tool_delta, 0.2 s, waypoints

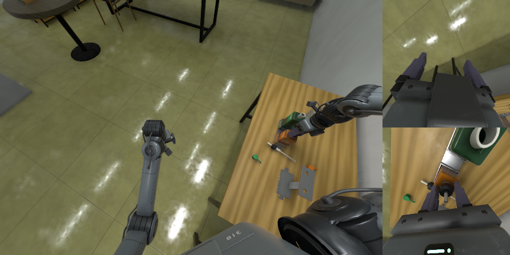R 526 595 243, 0 100 0, 99 0 16, 39. L -144 663 206, 0 100 0, 92 0 38, 94. Camera 1431, 0 91 42, 100 0 0

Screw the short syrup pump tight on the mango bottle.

R500501500500500447500 L500500500
